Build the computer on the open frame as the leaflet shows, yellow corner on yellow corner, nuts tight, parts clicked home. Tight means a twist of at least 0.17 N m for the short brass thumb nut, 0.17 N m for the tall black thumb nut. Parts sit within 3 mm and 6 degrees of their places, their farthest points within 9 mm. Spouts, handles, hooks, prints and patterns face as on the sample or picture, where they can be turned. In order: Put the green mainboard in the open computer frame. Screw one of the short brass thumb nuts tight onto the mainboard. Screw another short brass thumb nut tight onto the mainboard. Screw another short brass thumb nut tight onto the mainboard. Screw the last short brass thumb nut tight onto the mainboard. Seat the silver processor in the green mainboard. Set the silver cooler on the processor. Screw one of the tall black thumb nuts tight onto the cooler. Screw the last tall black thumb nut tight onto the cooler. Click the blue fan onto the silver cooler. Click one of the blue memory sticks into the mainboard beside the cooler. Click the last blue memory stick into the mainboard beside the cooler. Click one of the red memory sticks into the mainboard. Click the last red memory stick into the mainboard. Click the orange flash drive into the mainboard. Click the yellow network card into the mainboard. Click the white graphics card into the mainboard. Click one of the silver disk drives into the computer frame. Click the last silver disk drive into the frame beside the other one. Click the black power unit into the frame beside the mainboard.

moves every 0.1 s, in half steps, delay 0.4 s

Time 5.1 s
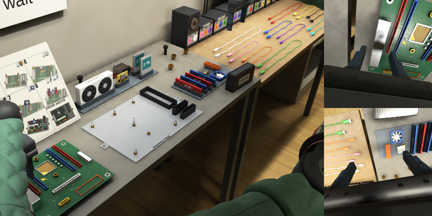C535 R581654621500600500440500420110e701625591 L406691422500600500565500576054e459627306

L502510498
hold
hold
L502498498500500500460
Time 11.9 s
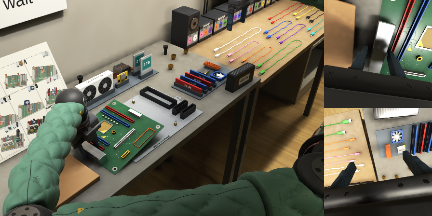C535 R581654621500600500440500420110e701626591 L444705472514597517563477575046e447634337

hold
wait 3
L502476498
L502454498e498484512
Re486498506 L502442500e500478508
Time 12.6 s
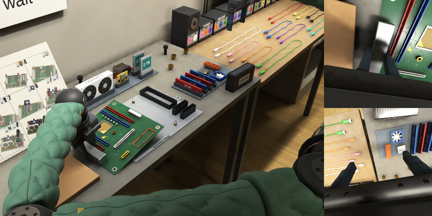C535 R581654621500600500440500420110e701626591 L444705472514597517563478575028e447634337

L502438498e500480506
L504434502e500482512
L510432512498500502500
L529454531492500506500
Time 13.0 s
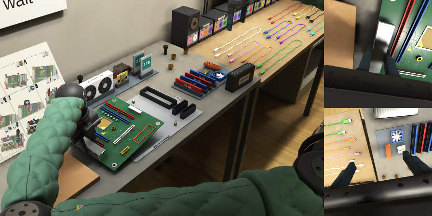C535 R581654621500600500440500420110e701626591 L444699472514598516563479575028e447632337

L549476553488500512500
L559504565486500514500
L559518567486502514500e490486616
L545526547490502508500e494494590
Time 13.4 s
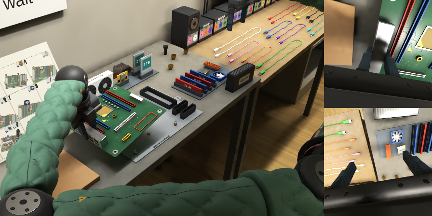C535 R581654621500600500440500420110e701627591 L446687475512598514563481575028e447626339

L530526527496502504500
L512516506500500502500
hold
L500494498502500498500
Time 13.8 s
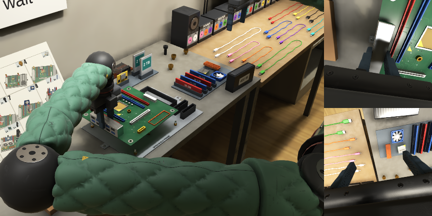C535 R581654621500600500440500420110e701627591 L458689489501600502564498576028e445621359

hold
L502496500502500498500
L502498498
L502502498504500496500
